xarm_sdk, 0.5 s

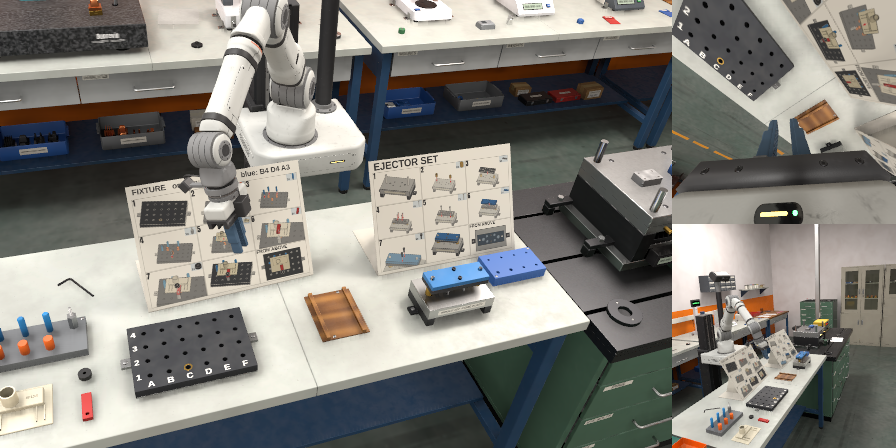R 616 -286 244, 23 20 -95, -80 60 -6, 17. Base. Camera 1633 -515 1150, -71 31 -63, 34 94 8
arm.set_servo_cartesian([615.7, -286.0, 243.6, -176.2, 17.1, -126.0])
arm.set_gripper_position(128)
base.move(0.0, 0.0, 0.0)

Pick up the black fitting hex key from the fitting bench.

arm.set_servo_cartesian([581.1, -406.9, 205.9, -176.0, 23.1, -131.4])
base.move(0.1, 0.1, 0.0)
